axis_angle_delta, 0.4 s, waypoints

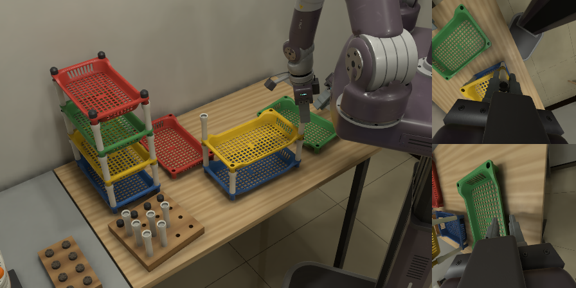R 222 -411 53, 53 27 -81, -37 -78 -50, 25. L 229 -119 211, -16 -6 -99, -30 95 -1, 22. Base. Camera 67 1008 1037, 28 -71 -64, -94 -35 -2

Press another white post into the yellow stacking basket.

right position: 0.0 0.0 0.0
left position: -0.3 0.3 -1.1; rotation: 0.51 -0.69 0.51 0.1; gripper: 0.0
base: 0.0 0.0 0.0
